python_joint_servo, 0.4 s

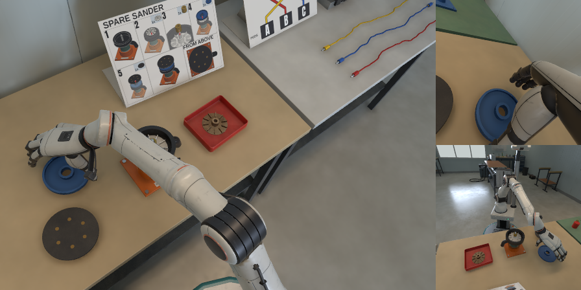R joints -31 35 77 29 46 -72, 639 479 51, -1 11 -99, 42 90 9, 136, tips 22 -22 172, 30 154 174, 6 155 175, -18 156 169, -39 149 145. Torso joints 364. Camera 96 302 1093, 45 -25 -86, -24 -96 15
arm.servo_j([-0.533, 0.619, 1.345, 0.513, 0.798, -1.254])
arm.gripper.move(0.136)
arm.move_thumb(0.022, -0.022, 0.172)
arm.move_index(0.030, 0.154, 0.174)
arm.move_middle(0.006, 0.155, 0.175)
arm.move_ring(-0.018, 0.156, 0.169)
arm.move_little(-0.039, 0.149, 0.145)
torso.move(0.364)

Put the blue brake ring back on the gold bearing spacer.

arm.servo_j([-0.551, 0.690, 1.268, 0.395, 0.837, -1.162])
arm.move_thumb(0.022, -0.019, 0.173)
arm.move_index(0.030, 0.152, 0.175)
arm.move_middle(0.006, 0.153, 0.175)
arm.move_ring(-0.018, 0.153, 0.171)
arm.move_little(-0.040, 0.150, 0.144)
